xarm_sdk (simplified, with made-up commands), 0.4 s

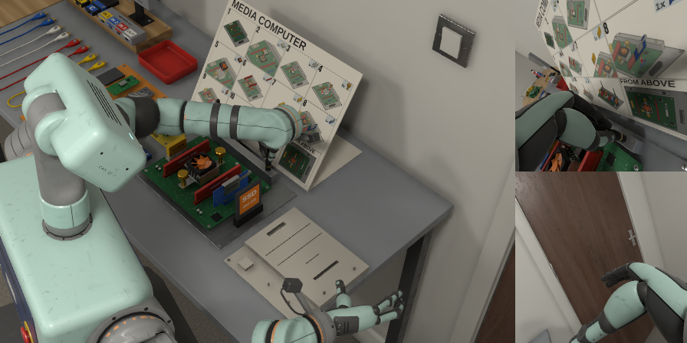R 440 -177 257, 72 60 -34, 67 -74 11, 81, tips 13 -10 103, 18 89 104, 3 90 105. L 539 329 85, 0 0 -100, -20 -98 0, 3, tips 13 -32 105, 18 -48 106, 3 -46 105. Base. Camera -85 -733 1306, 34 61 -72, 88 -48 1
right.set_servo_cartesian([439.8, -177.1, 256.9, 161.7, -68.7, 59.3])
right.set_gripper_position(850)
right.move_thumb(12.6, -10.3, 103.3)
right.move_index(17.8, 89.0, 104.3)
right.move_middle(3.4, 89.6, 105.3)
left.set_servo_cartesian([538.7, 329.0, 85.1, 180.0, -0.2, -11.4])
left.set_gripper_position(27)
left.move_thumb(13.2, -31.8, 104.6)
left.move_index(17.6, -47.8, 105.9)
left.move_middle(3.3, -46.2, 105.4)
base.move(0.0, 0.0, 0.0)

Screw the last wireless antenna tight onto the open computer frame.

right.set_servo_cartesian([439.5, -177.2, 257.1, 161.7, -68.8, 59.4])
left.set_servo_cartesian([536.3, 329.4, 85.3, 179.9, 0.0, -51.9])
left.set_gripper_position(0)
left.move_thumb(13.3, -41.5, 100.3)
left.move_index(16.8, -39.3, 102.5)
left.move_middle(3.3, -43.2, 103.4)
